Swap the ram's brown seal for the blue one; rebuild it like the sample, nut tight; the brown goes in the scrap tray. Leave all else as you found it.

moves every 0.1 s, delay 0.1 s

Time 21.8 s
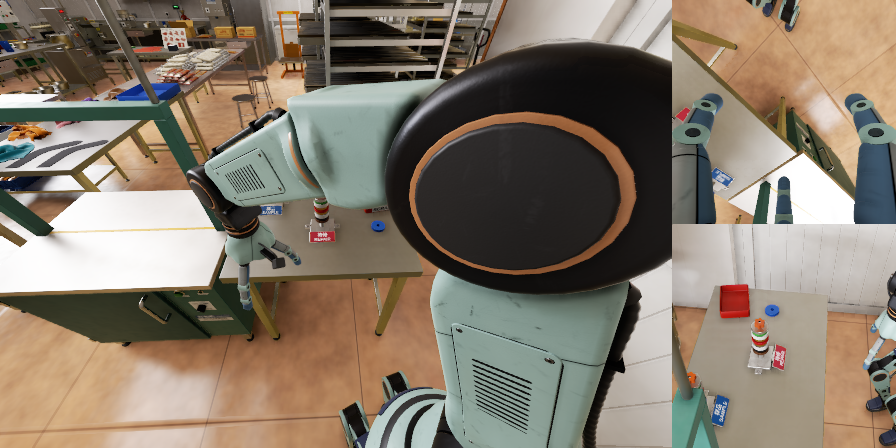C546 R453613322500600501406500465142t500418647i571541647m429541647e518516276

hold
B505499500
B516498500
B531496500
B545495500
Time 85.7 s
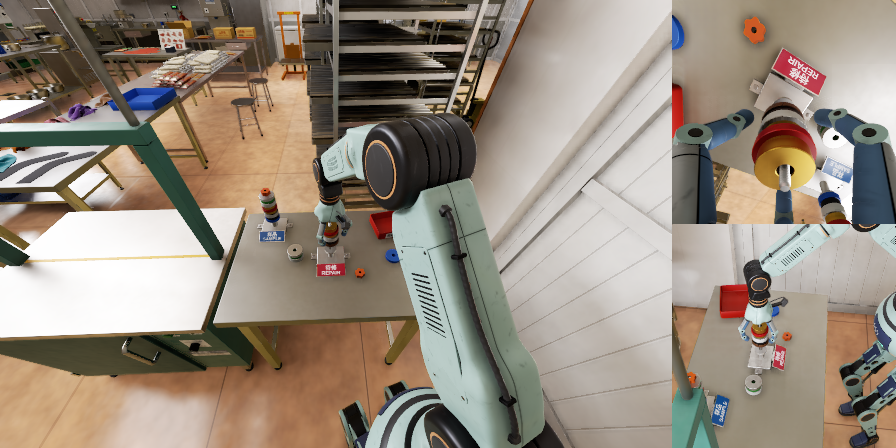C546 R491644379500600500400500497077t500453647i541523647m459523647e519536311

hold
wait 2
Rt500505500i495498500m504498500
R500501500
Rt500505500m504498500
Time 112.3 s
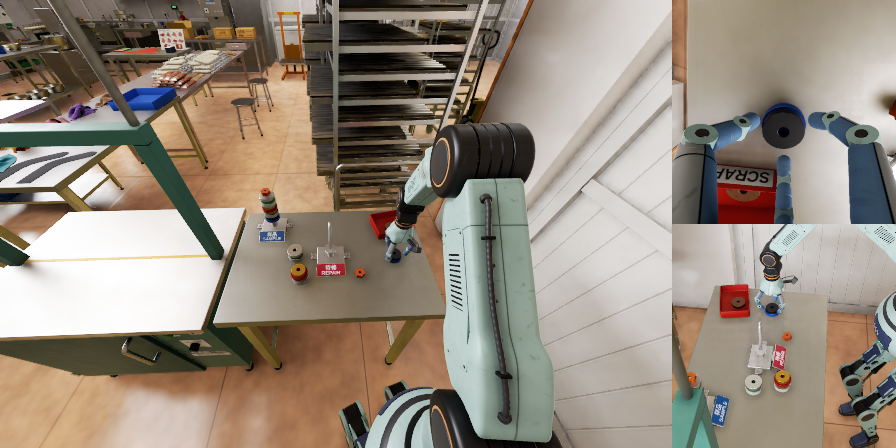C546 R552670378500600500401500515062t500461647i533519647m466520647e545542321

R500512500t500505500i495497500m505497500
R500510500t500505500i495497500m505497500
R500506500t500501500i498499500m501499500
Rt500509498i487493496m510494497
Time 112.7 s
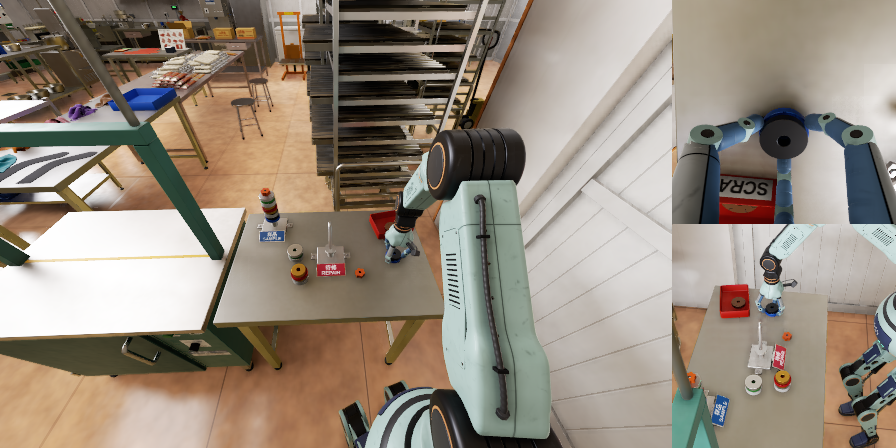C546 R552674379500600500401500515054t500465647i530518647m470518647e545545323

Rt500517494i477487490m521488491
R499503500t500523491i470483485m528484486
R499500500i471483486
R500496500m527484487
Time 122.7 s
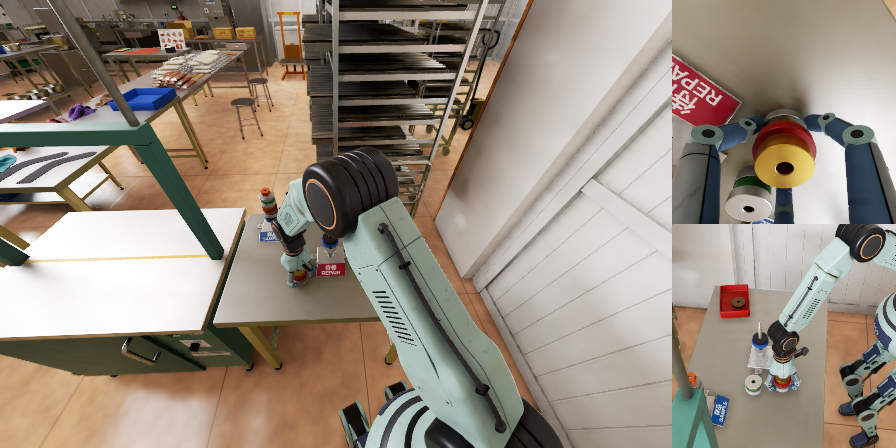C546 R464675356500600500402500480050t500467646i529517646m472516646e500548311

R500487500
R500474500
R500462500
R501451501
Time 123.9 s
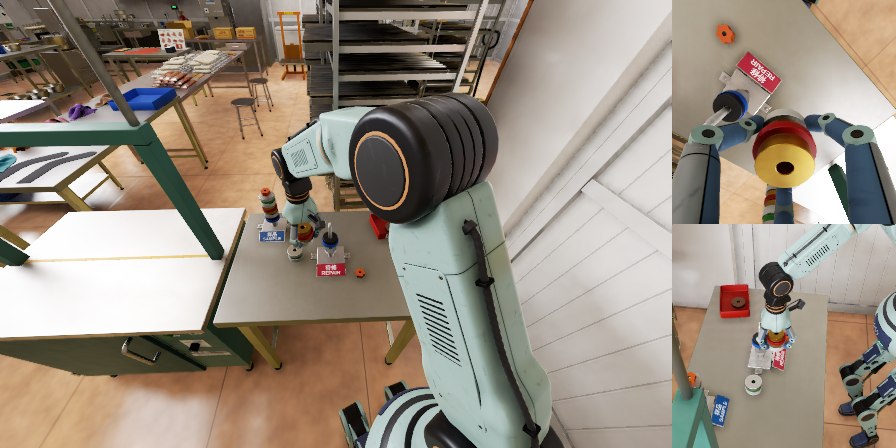C546 R473627364500600500402500480050t500467646i529517646m472516646e514528298

R534483530
R533494529500500500500
R529501525
R518506515
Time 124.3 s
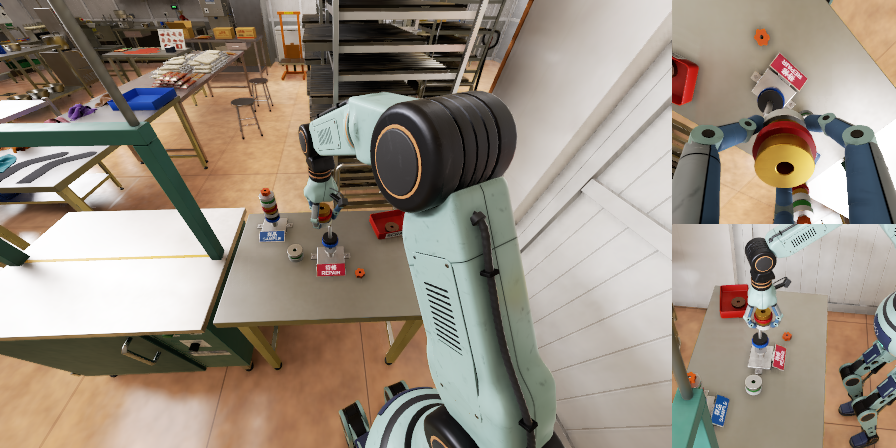C546 R487622376500600500402500480050t500467646i529517646m472516646e520528301

R508507507
R502505502
hold
hold
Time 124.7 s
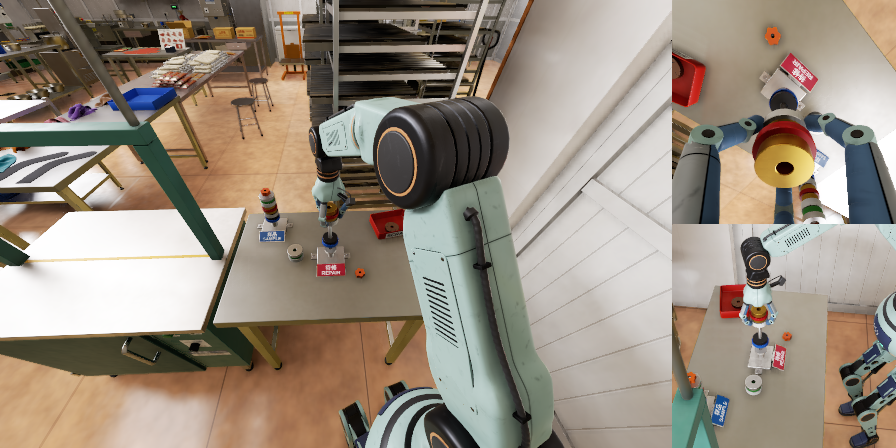C546 R491625380500600500402500480050t500467646i529517646m472516646e521530305

hold
R500504500
R500511500i475483488
R500517500
R500519499
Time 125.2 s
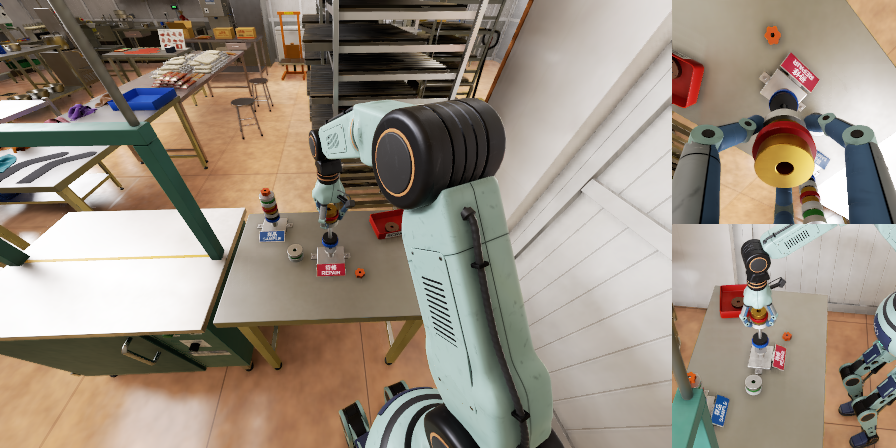C546 R491628380500600500402500480050t500467646i529517646m472516646e521532306

R500521499
R500520500
R501520500
R501521500
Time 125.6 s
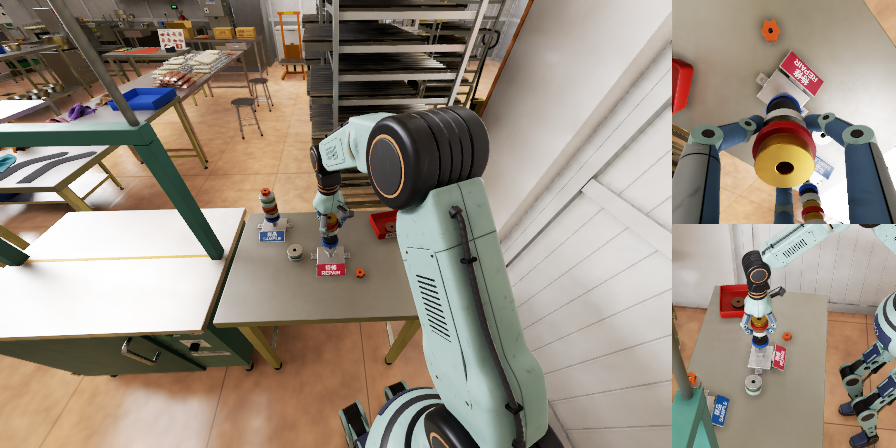C546 R491637380500600500402500480050t500467646i529517646m472516646e520534308

R500519499
R500518499
R500517500
R500516500
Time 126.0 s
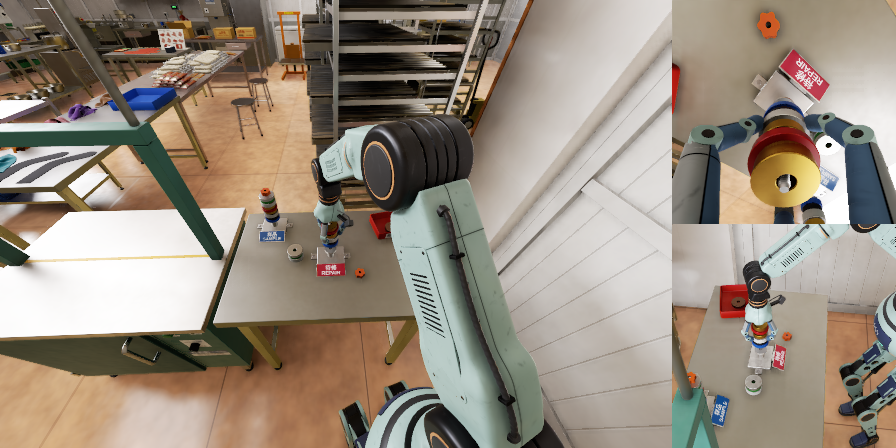C546 R491646380500600500402500480050t500467646i530517646m472516646e518538312

R500517499
R500514499
R500509500
hold
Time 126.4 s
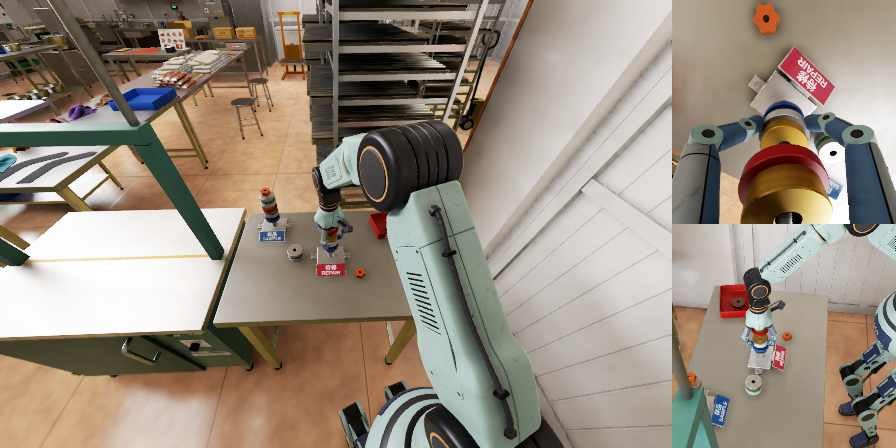C546 R491652380500600500402500480050t500467646i530517646m472516646e517540314

hold
Rm526482487
hold
hold
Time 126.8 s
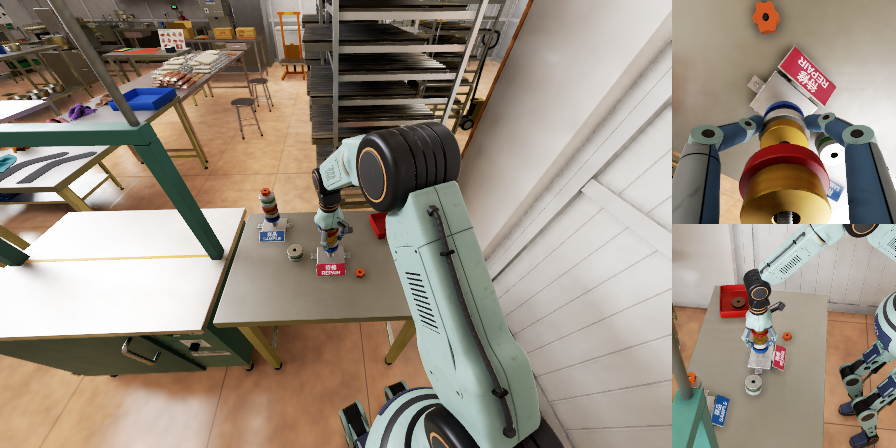C546 R491652380500600500402500480050t500467646i530517646m472516646e517540314

R500500499t500519493i478486490m523485489
Rt500508498i490494497m510493497
Rt500499500i501500500m499500500
R501499500t500497500i502501500m498501500
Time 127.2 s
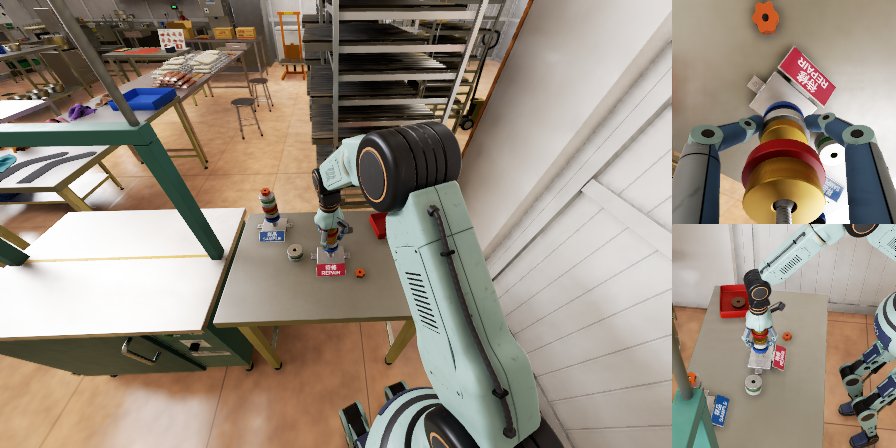C546 R491652380500600500402500480051t500466646i530517646m472516646e517540314

R501493500t500496500i504502500m497502500
R500484500t500489500i510506500m489507500
R499470500
R500457500t500494500i505504500m493504500
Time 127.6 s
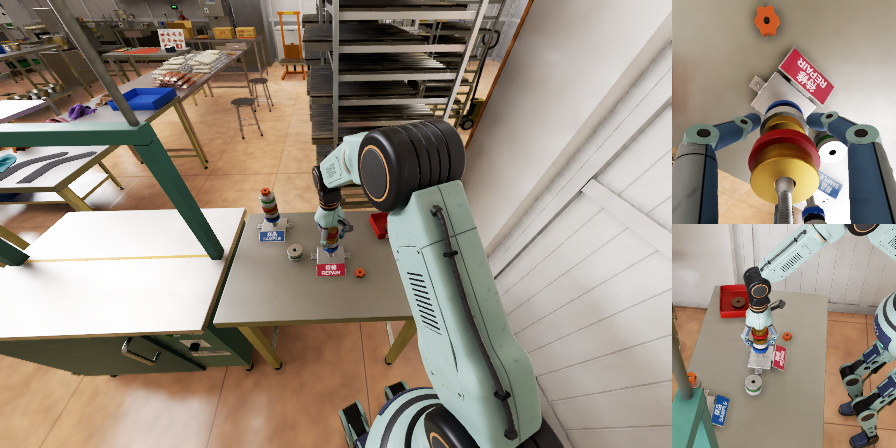C546 R491649380500600500402500480062t500460647i534519646m467519647e518538312

R500450501
R499451500
R493458500
R486470500
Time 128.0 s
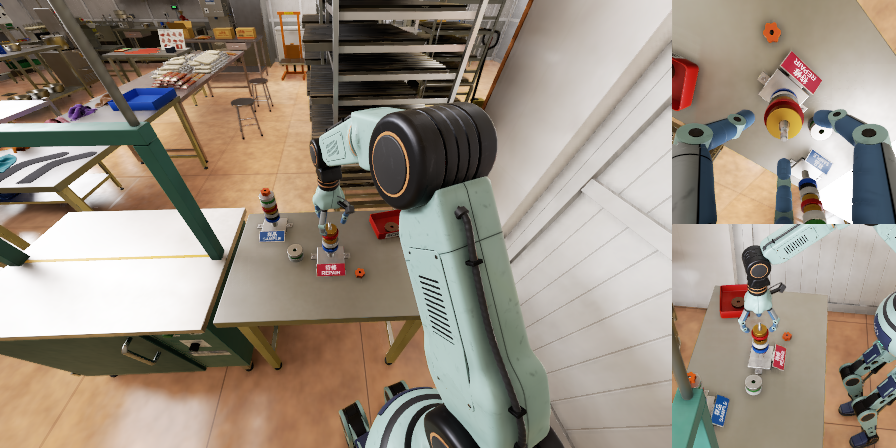C546 R491627380500600500402500480075t500454647i539523646m460523647e520531305

R470483501
R456496501
R451511500
R453523500
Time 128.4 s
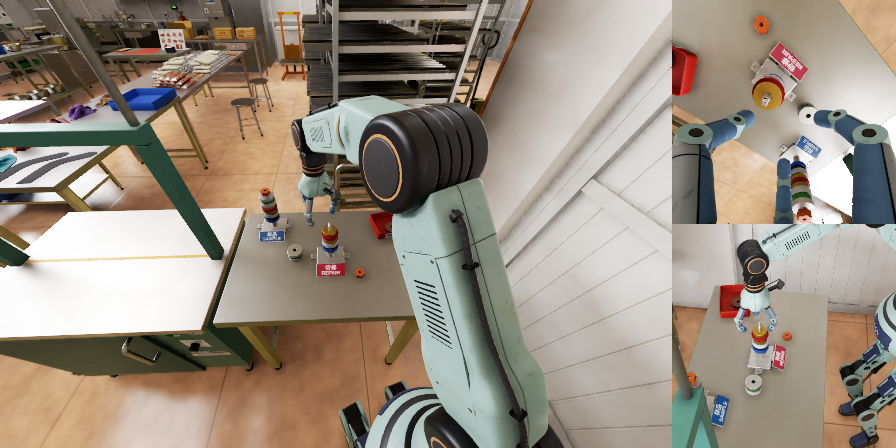C546 R476621380500600500402500480075t500454647i539523646m460523647e513535307

R461535500
R470543500
R479549500
R486551500
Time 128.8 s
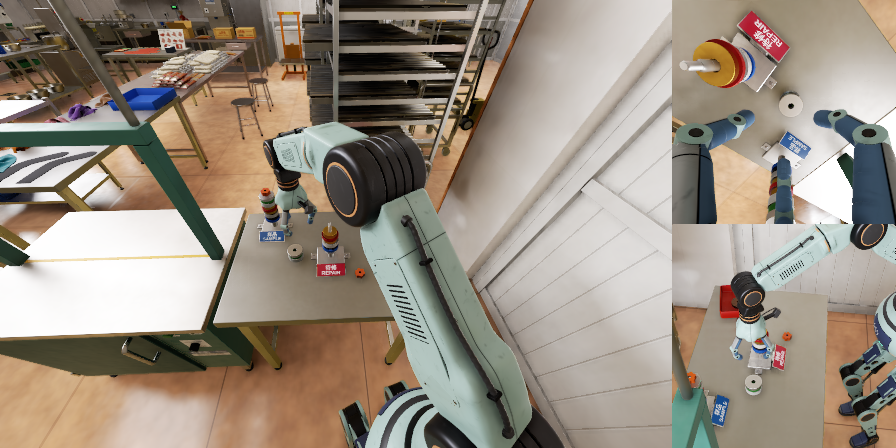C546 R461637380501600500402501480075t500454647i539523646m460523647e504546313

R493550500
R496547500
R498535500
R500521500
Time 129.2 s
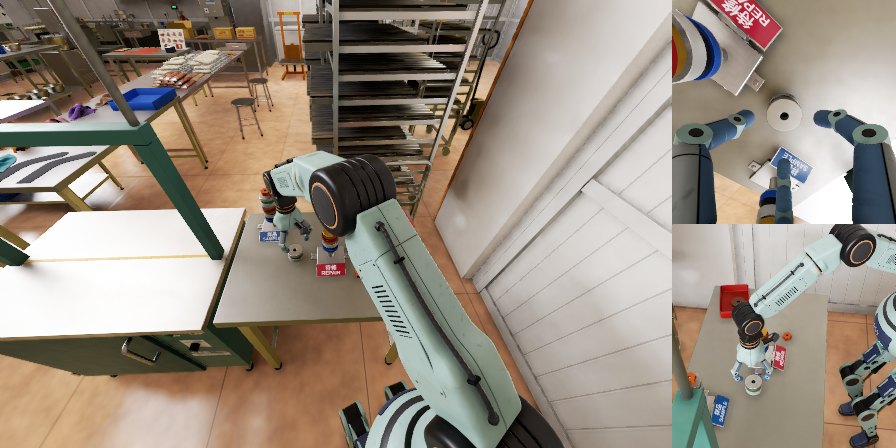C546 R457658380500600500402500480076t500454647i539523646m460523647e500556317

R501510500
hold
hold
hold
